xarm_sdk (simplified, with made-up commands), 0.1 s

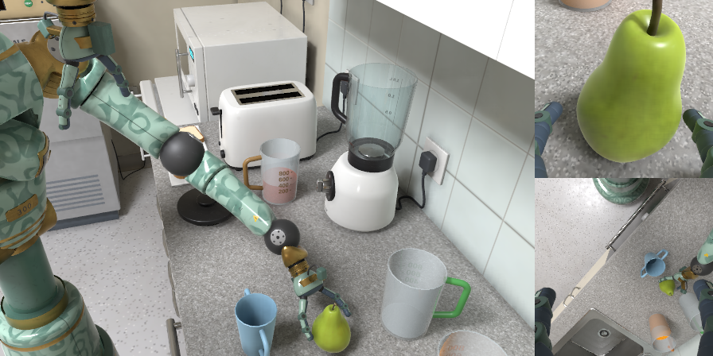R 305 5 479, 0 0 -100, 0 100 0, 83, tips 0 -50 96, 0 49 97. L 565 178 42, 73 -37 -58, -45 -89 1, 77, tips 0 44 97, 0 -44 97. Camera 722 -347 720, -39 73 -56, 88 47 0
right.set_servo_cartesian([304.5, 5.2, 478.9, -179.9, -0.2, 180.0])
right.set_gripper_position(850)
right.move_thumb(0.0, -49.5, 96.5)
right.move_index(0.0, 49.0, 96.9)
left.set_servo_cartesian([564.9, 178.4, 42.4, 179.3, -54.5, -26.0])
left.set_gripper_position(784)
left.move_thumb(0.0, 43.7, 96.7)
left.move_index(0.0, -43.9, 97.2)

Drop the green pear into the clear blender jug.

right.set_servo_cartesian([303.3, 5.7, 479.1, -179.9, -0.1, 180.0])
left.set_servo_cartesian([571.5, 175.7, 34.3, 179.4, -55.2, -25.0])
left.set_gripper_position(719)
left.move_thumb(0.0, 40.8, 96.6)
left.move_index(0.0, -40.4, 97.2)
